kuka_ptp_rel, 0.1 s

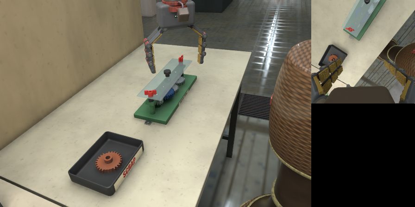R joints -32 3 33 105 0 38 74, 433 254 264, 0 0 -100, -67 -74 -1, 132. Torso joints 351. Base. Camera 83 808 571, 52 -65 -55, -81 -58 -8

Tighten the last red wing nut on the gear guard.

END
